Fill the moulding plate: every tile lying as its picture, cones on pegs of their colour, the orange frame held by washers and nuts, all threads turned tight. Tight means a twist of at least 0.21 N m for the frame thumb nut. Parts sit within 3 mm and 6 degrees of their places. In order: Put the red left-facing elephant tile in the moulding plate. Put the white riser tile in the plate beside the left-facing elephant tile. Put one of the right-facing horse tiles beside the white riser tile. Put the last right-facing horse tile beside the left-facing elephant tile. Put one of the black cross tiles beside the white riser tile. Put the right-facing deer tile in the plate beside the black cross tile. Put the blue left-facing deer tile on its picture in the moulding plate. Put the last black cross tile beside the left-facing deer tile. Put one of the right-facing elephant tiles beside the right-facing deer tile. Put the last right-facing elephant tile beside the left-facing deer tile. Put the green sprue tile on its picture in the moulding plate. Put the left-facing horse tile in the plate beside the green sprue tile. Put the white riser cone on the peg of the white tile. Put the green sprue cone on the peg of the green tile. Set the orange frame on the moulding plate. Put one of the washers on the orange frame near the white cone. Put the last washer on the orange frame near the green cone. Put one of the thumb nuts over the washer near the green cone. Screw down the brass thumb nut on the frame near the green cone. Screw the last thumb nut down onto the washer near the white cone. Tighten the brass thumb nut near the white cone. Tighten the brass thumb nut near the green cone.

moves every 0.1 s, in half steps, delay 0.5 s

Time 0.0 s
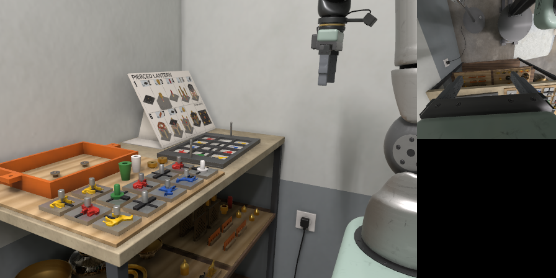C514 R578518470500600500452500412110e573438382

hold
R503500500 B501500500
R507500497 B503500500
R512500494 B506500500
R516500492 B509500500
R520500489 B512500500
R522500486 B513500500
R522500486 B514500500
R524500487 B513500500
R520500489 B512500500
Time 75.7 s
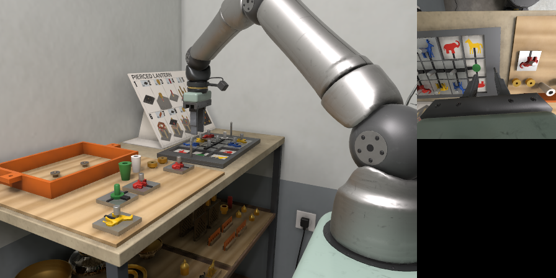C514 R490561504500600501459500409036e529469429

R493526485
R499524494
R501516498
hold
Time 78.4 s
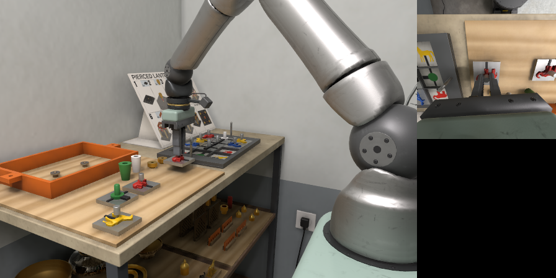C514 R481565480500600500457500410012e526461416

R531498539500574500500
R533500540500572500500
R533500540502572501500
R533500540500574500500
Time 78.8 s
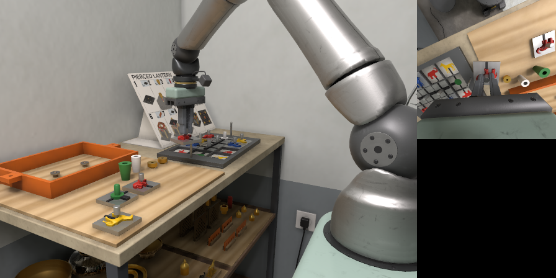C514 R486555488500600500420500440012e527460416

R530498541500574500500
R533500540500574500500
R533500540500574500500
R531500539500574500500
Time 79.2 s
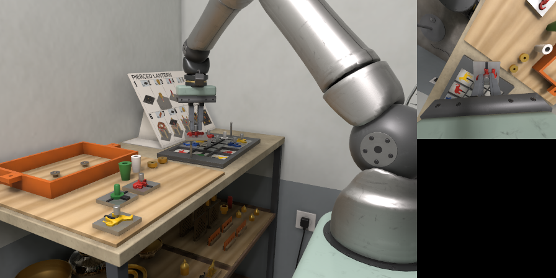C514 R493555497500600500400500493012e525463419

R531500539501574498500
R531498539500574500500
R532500542500574500500
R533500540500574500500
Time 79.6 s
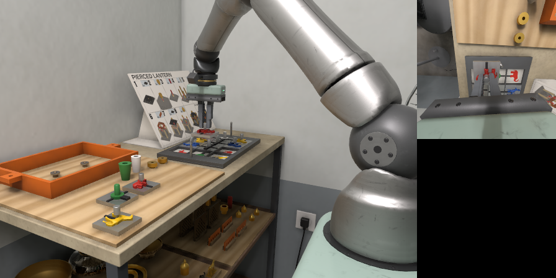C514 R501555506500600500413500548012e524467424

R531500539500574500500
R531504539500574500500
R531514539500572500500
R527530534502564501500
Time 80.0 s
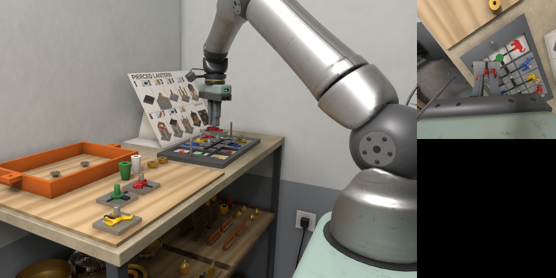C514 R508555515500600500453500588012e522473429

R522546528500552500500
R514554518501532498500
R506554509501514498500
R502536501
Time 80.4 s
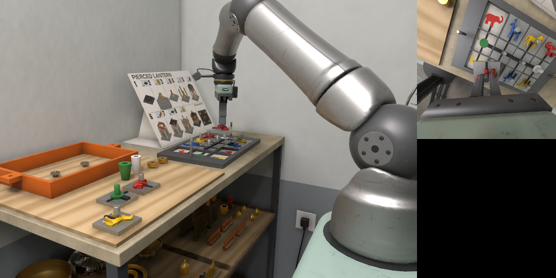C514 R515557524500600500508500600012e523480436

R500520500
hold
hold
hold
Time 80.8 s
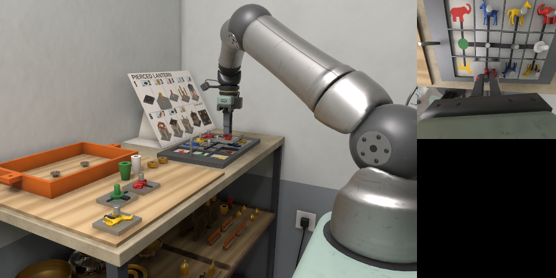C514 R518568528500600500535500594012e522488440

hold
hold
R501504498499502502500
R501510498
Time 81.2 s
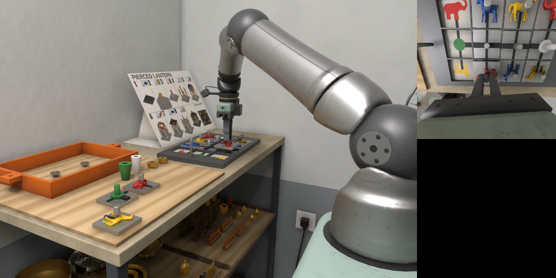C514 R518571528500600500535500594012e522488441

R503518500500500500500
R501522498
R500520500
R500512500
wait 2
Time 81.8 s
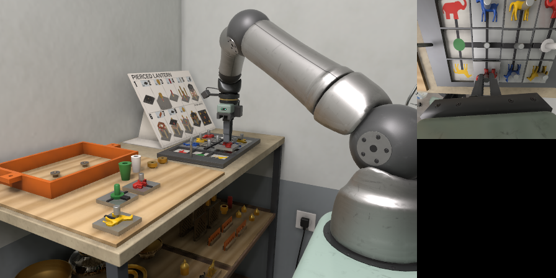C514 R518573528500600500535500594012e522489441

R500502500500500500518
hold
hold
hold
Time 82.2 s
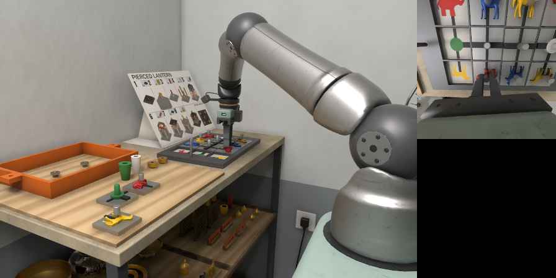C514 R518576528500600500535500594012e521490441

R500492500500500500506
R500482500
R492470487e490484483
R477462467
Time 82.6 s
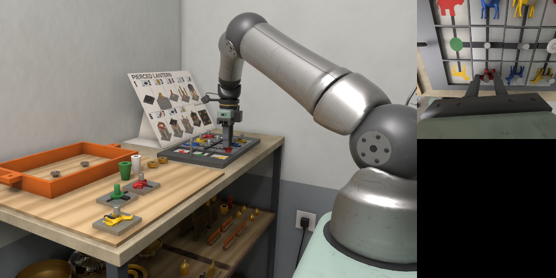C514 R518576528500600500535500594030e521490441

R457466443500498500500
R443480418500496500500
R433492401
R428494397500498500500
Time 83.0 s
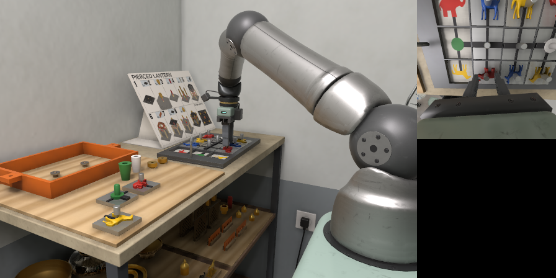C514 R518573527500600500535500594036e521488440

R428494397498496499500
R429494396498496499500
R430494399500496500500
R430494399
